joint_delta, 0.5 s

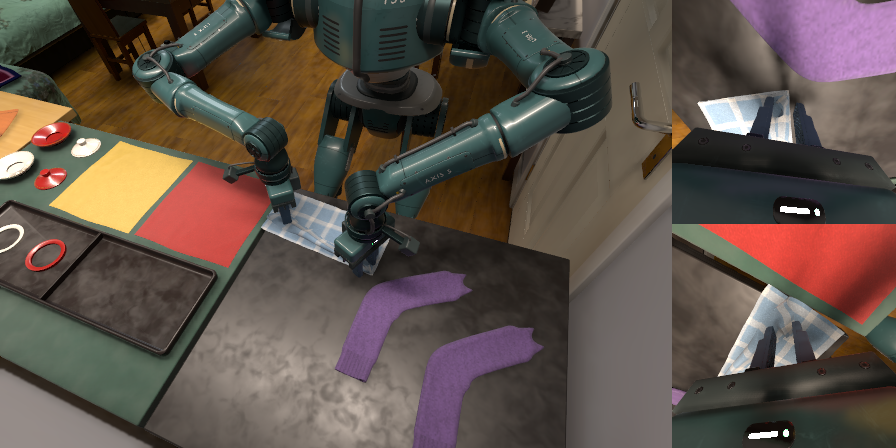R joints 75 31 -90 108 -105 87 127, 405 -85 780, 0 0 -100, -76 -65 0, 24. L joints 101 27 -122 95 98 -62 128, 470 124 777, 0 0 -100, 90 -43 0, 28. Torso joints 304. Base. Camera 833 240 1414, -55 -26 -79, -36 93 -5

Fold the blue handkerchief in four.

R500499500499500500500483 L500500500500500500500472 B500500500
